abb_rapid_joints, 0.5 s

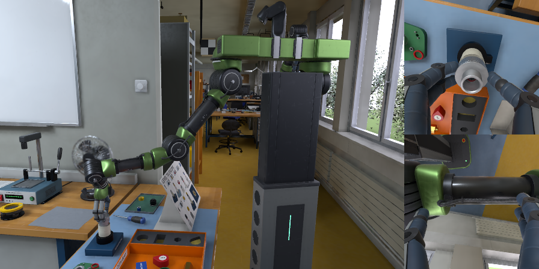R joints 6 80 133 4 108 -4, 236 -244 1625, 0 0 -100, 100 0 0, 126, tips 0 -75 145, 12 74 147, -12 74 147. L joints 103 34 51 36 -101 67, 19 775 990, -1 1 -100, 98 -20 -1, 41, tips 0 31 144, 12 -27 146, -12 -28 146. Torso joints 828. Base. Camera -1138 555 1558, 97 -18 -18, -18 -98 1
T_ROB_R: MoveAbsJ [6.4,79.5,132.7,4.3,107.9,-3.6], vmax, fine, tool0;
T_ROB_R: g_MoveTo 126.1;
T_ROB_R: Set_thumb [0.0,-75.2,145.5];
T_ROB_R: Set_index [11.5,73.7,146.7];
T_ROB_R: Set_middle [-11.5,73.7,146.7];
T_ROB_L: MoveAbsJ [102.9,34.4,50.7,36.1,-101.1,67.2], vmax, fine, tool0;
T_ROB_L: g_MoveTo 41.1;
T_ROB_L: Set_thumb [0.0,30.7,144.5];
T_ROB_L: Set_index [11.5,-27.3,146.0];
T_ROB_L: Set_middle [-11.5,-27.8,146.1];
Set_torso [827.8];
Set_base [0.0,0.0,0.0];

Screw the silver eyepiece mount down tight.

T_ROB_R: MoveAbsJ [6.7,79.5,132.7,4.5,108.0,-3.7], vmax, fine, tool0;
T_ROB_R: Set_thumb [0.0,-74.5,145.7];
T_ROB_L: MoveAbsJ [103.4,32.6,53.9,38.1,-98.5,73.8], vmax, fine, tool0;
T_ROB_L: g_MoveTo 48.2;
T_ROB_L: Set_thumb [0.0,33.8,145.0];
T_ROB_L: Set_index [11.5,-30.3,146.4];
T_ROB_L: Set_middle [-11.5,-30.7,146.4];
Set_base [-0.1,0.1,0.0];
